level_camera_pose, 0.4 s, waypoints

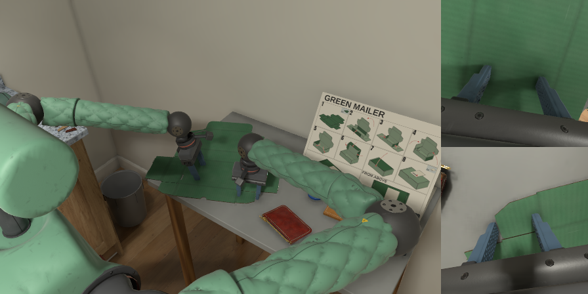R 22 992 969, -8 100 2, -97 -8 23, 53. L -151 990 1104, 24 97 -5, -23 0 -97, 70. Base. Camera 1007, -5 63 78, 100 7 0
R505748492492600502403492523053 L462748526524597495477500403070 B500500500

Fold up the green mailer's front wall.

R504745493491600502403491523053 L462749526524597495477500403070
